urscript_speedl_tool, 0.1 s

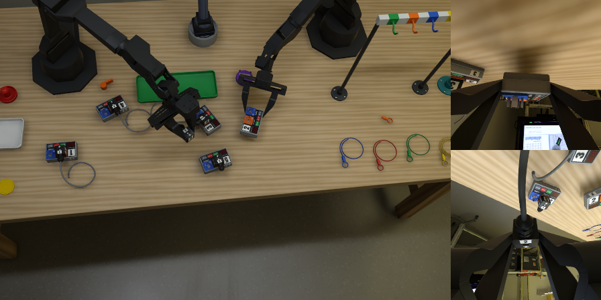R -20 1217 575, 41 80 -44, 72 1 69, 27. L 184 1358 724, -20 67 -71, 97 1 -26, 54. Camera 1412, 6 92 40, 100 -7 0

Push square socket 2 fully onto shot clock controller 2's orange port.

speedl(in_tool([-0.061, 0.258, 0.054, -0.36, 0.01, -0.47]), a=5) # right
rq_move(166) # right
speedl(in_tool([0.090, -0.014, 0.064, 0.08, 0.08, 0.14]), a=5) # left
rq_move(63) # left
